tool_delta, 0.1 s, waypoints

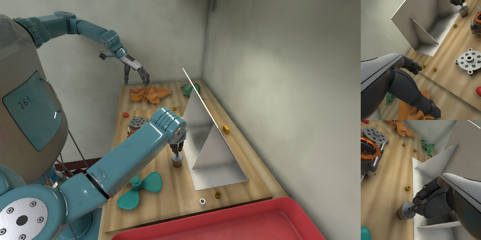R -10 449 432, 0 100 2, 31 -2 95, 0, tips 16 40 124, 24 55 125, 6 54 125. L -224 376 828, 0 100 0, -98 0 20, 94, tips 15 8 124, 24 -101 125, 6 -101 125. Base. Camera 547, 0 60 80, 100 -1 0

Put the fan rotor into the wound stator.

R500499499500500501500t500507498i499496499m500498499 L500500500501500500499t500500500i501500500m500500500 B500500500
